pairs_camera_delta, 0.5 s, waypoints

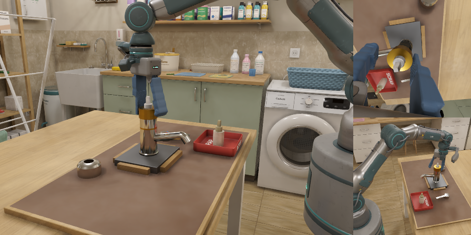R -98 -21 820, -2 97 26, -69 -20 70, 73. Camera 354, 1 -96 -26

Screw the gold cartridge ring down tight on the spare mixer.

position x=-1 y=-15 z=-1 rotation rx=+0.0 ry=+0.6 rz=+0.1 grip=+3
